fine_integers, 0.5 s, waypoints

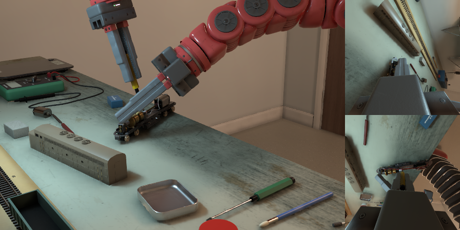R 595 -254 950, -15 26 -96, -97 -24 8, 10. L 655 -185 899, 79 -23 -57, 43 -45 78, 0. Camera 991 447 1140, -54 -78 -32, -82 58 -3
59473,-25432,95024,-23484,18689,4204,987,65493,-18533,89942,20556,10885,8763,0

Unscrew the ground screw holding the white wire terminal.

59396,-25649,94954,-23429,18633,4304,54,65462,-18523,89705,20606,10907,8731,0
